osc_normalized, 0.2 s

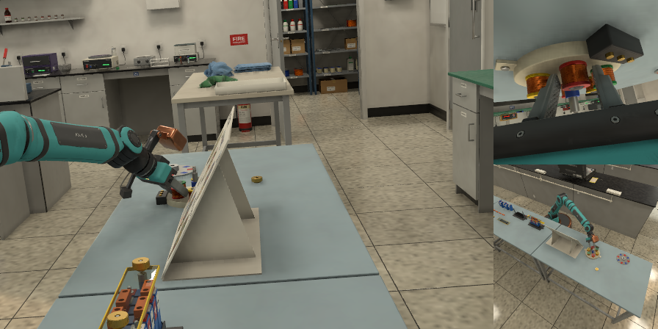R 630 895 36, 56 47 -68, -64 77 0, 44. Base. Camera 654 -787 488, 10 97 -23, 99 -12 -8

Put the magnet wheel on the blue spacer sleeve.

[0.000, 0.003, 0.061, 0.000, 0.000, 0.000, 0.12, 0.000, 0.000, 0.000]
